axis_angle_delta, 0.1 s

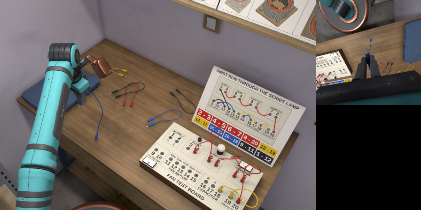R 381 2 322, 6 -4 -100, 55 84 0, 10. Camera -350 -359 1153, 66 6 -75, 9 -100 -1

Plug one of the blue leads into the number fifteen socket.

position: -0.9 -3.4 5.3; rotation: -0.54 -0.76 -0.36 4.2; gripper: 0.0
